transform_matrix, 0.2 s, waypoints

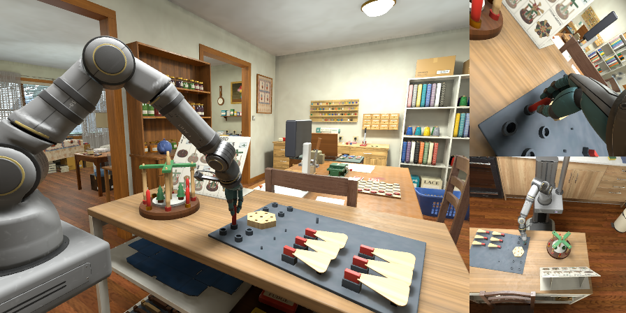R 522 -180 907, 0 0 -100, 99 13 0, 10, tips 13 29 105, 20 52 105, 5 51 106. Base. Camera -78 -561 1190, 84 53 -16, 53 -85 0
matrix: -0.127 0.992 0.001 0.522 0.992 0.127 0.000 -0.180 0.000 0.001 -1.000 0.907; gripper: 0.010; thumb: 0.013 0.029 0.105; index: 0.020 0.052 0.105; middle: 0.005 0.051 0.106
base: 0.000 0.000 0.000

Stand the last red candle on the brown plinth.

matrix: -0.125 0.992 0.003 0.522 0.992 0.125 0.000 -0.180 0.000 0.003 -1.000 0.907; gripper: 0.000; thumb: 0.013 0.029 0.104; index: 0.020 0.047 0.105; middle: 0.005 0.046 0.106
